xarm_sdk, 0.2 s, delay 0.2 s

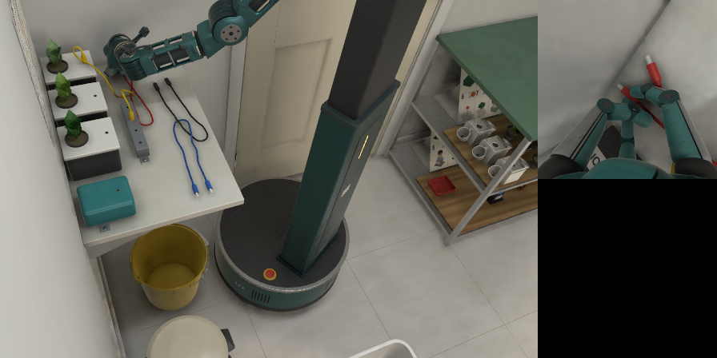R 540 262 19, 51 -22 -83, -76 34 -55, 18, tips 0 27 115, 12 7 151, -10 6 150. Base. Camera -451 998 1060, 30 -54 -79, -78 -61 12
arm.set_servo_cartesian([539.6, 262.0, 19.1, -146.3, 0.5, -114.2])
arm.set_gripper_position(106)
arm.move_thumb(0.0, 26.8, 115.3)
arm.move_index(11.9, 6.9, 150.8)
arm.move_middle(-10.4, 6.0, 149.5)
base.move(0.0, 0.0, 0.0)

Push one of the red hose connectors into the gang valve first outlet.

arm.set_servo_cartesian([531.6, 257.8, 41.4, -147.1, 12.0, -117.8])
arm.set_gripper_position(19)
arm.move_thumb(0.0, 26.7, 115.3)
arm.move_index(-5.4, -3.7, 139.2)
arm.move_middle(6.8, -3.5, 137.3)
base.move(-0.1, 0.0, 0.0)
